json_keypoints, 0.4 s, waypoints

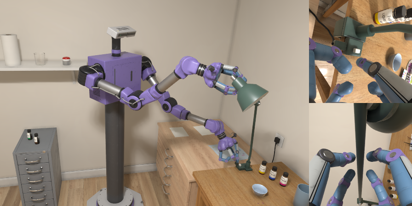R 932 -16 1431, 93 29 -21, -28 22 -93, 42, tips 0 -29 179, 31 0 179, 0 33 179, -31 0 179. L 871 337 802, 67 6 -74, 63 49 60, 15, tips 0 0 179, 34 0 132, 0 -34 132, -34 0 132. Camera 1350 -1134 1761, -60 71 -37, 75 66 5
{"right": {"points": [820.3, -50.6, 1456.4, 941.1, -23.0, 1460.1, 923.8, -9.3, 1402.2], "thumb": [0.0, -28.6, 179.0], "index": [31.2, 0.0, 179.2], "middle": [0.0, 32.9, 178.8], "ring": [-31.4, 0.0, 179.2]}, "left": {"points": [791.3, 330.0, 890.8, 882.1, 346.0, 812.1, 860.4, 329.0, 791.2], "thumb": [0.0, -0.2, 178.6], "index": [34.2, -0.2, 131.9], "middle": [0.1, -34.4, 132.4], "ring": [-34.3, 0.2, 132.0]}}

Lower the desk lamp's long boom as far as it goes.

{"right": {"points": [820.5, -50.1, 1456.2, 936.7, -18.8, 1445.0, 928.6, -12.2, 1417.5], "thumb": [0.0, -15.1, 179.2], "index": [16.8, 0.0, 178.6], "middle": [0.0, 12.9, 179.1], "ring": [-17.0, 0.0, 178.6]}, "left": {"points": [794.8, 330.2, 874.7, 885.6, 346.5, 796.1, 864.2, 329.7, 775.3], "thumb": [0.0, 0.3, 178.5], "index": [34.3, -0.2, 131.8], "middle": [0.2, -34.4, 132.6], "ring": [-34.0, 0.4, 132.4]}}
